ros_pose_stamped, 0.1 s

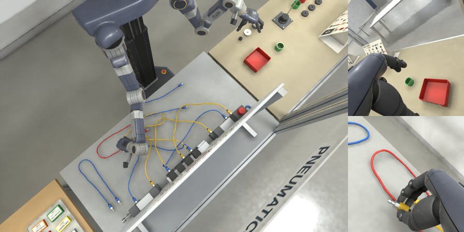R 400 -523 903, 2 -14 -99, -95 -32 3, 9, tips 14 33 124, 24 58 125, 5 58 125, -10 41 57, -21 40 52. L 411 451 1153, 16 13 -98, -77 -60 -21, 96, tips 15 12 123, 24 -106 124, 6 -106 125, -10 -40 66, -21 -39 60. Base. Camera 678 -373 2173, -17 16 -97, 68 74 0
right_pose: {position: {x: 0.3995, y: -0.5233, z: 0.9033}, orientation: {x: 0.812, y: -0.579, z: 0.050, w: 0.052}}
right_gripper: {position: 0.0093}
right_thumb: {thumb_x: 0.0143, thumb_y: 0.0334, thumb_z: 0.1240}
right_index: {index_x: 0.0239, index_y: 0.0575, index_z: 0.1249}
right_middle: {middle_x: 0.0052, middle_y: 0.0578, middle_z: 0.1247}
right_ring: {ring_x: -0.0096, ring_y: 0.0408, ring_z: 0.0574}
right_little: {little_x: -0.0214, little_y: 0.0403, little_z: 0.0522}
left_pose: {position: {x: 0.4107, y: 0.4509, z: 1.1531}, orientation: {x: -0.893, y: 0.438, z: -0.045, w: 0.095}}
left_gripper: {position: 0.0960}
left_thumb: {thumb_x: 0.0152, thumb_y: 0.0118, thumb_z: 0.1231}
left_index: {index_x: 0.0240, index_y: -0.1059, index_z: 0.1242}
left_middle: {middle_x: 0.0063, middle_y: -0.1063, middle_z: 0.1252}
left_ring: {ring_x: -0.0096, ring_y: -0.0399, ring_z: 0.0662}
left_little: {little_x: -0.0213, little_y: -0.0392, little_z: 0.0600}
base: {forward: 0.0000, left: 0.0000, turn_left: 0.000}

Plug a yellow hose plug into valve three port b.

right_pose: {position: {x: 0.4052, y: -0.5205, z: 0.9147}, orientation: {x: 0.831, y: -0.551, z: 0.060, w: 0.047}}
right_gripper: {position: 0.0000}
right_thumb: {thumb_x: 0.0179, thumb_y: 0.0574, thumb_z: 0.1144}
right_index: {index_x: 0.0215, index_y: 0.0453, index_z: 0.1202}
right_middle: {middle_x: 0.0050, middle_y: 0.0469, middle_z: 0.1196}
right_ring: {ring_x: -0.0106, ring_y: 0.0418, ring_z: 0.0564}
right_little: {little_x: -0.0211, little_y: 0.0404, little_z: 0.0520}
left_pose: {position: {x: 0.4104, y: 0.4510, z: 1.1530}, orientation: {x: -0.893, y: 0.438, z: -0.045, w: 0.095}}
base: {forward: 0.0001, left: 0.0000, turn_left: 0.000}
